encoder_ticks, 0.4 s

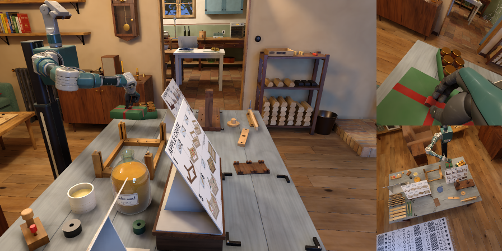R joints 84 44 -97 96 121 -58 -41, 468 -45 152, -27 2 -96, 8 100 0, 11, tips 16 32 124, 23 59 125, 6 58 125, -10 40 59, -21 40 54. Torso joints 689. Base. Camera 980 -1475 656, -9 91 -40, 100 9 -1
3006,2553,940,3141,3422,1387,1577,11,16,32,124,23,59,125,6,58,125,-10,40,59,-21,40,54,689,0,0,2048

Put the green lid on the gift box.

3063,2529,902,3194,3345,1525,1819,0,17,48,118,22,50,122,5,50,121,-10,41,57,-21,41,52,686,0,0,2048
